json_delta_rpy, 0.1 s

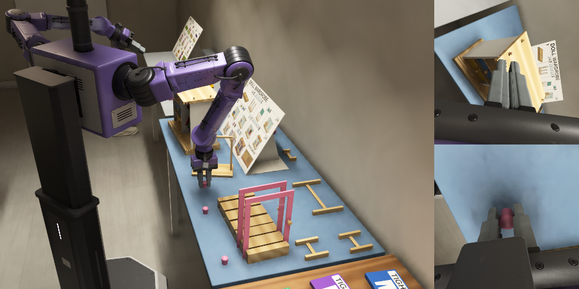R 279 -315 34, 0 0 -100, 78 -63 0, 20. L 575 266 384, 63 -50 -60, 9 -72 69, 4. Base. Camera -804 -1130 962, 72 50 -49, 58 -82 1

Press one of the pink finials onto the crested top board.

{"right": {"position": {"x": 13.7, "y": 1.8, "z": 19.8}, "rotation": {"roll": 0.1, "pitch": -0.1, "yaw": -2.1}, "grip": 0.01}, "left": {"grip": 0.08}}
